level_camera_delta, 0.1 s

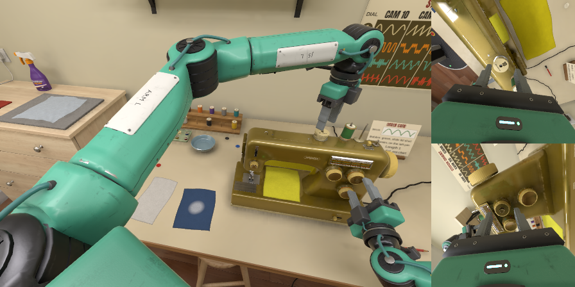R 398 460 362, 19 0 98, -26 96 5, 50. L 320 327 499, 1 100 0, 80 0 60, 52. Base. Head 36 39. Camera 662, 0 63 77, 100 0 0

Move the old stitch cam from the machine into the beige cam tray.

L498514498 B500500500
